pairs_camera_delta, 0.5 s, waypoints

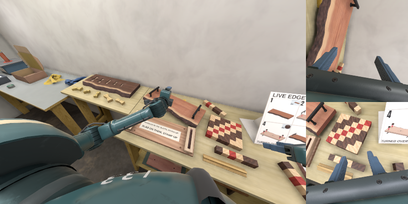R 492 176 414, -4 16 99, 100 -5 5, 50. L 90 -36 618, 34 -31 89, 16 -91 -38, 92. Base. Camera 574, 0 -75 -66

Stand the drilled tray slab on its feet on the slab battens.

R: position x=+0 y=+0 z=+0 | L: position x=+1 y=+2 z=+3 | base forward=+0 left=+0 turn_left=+0.0
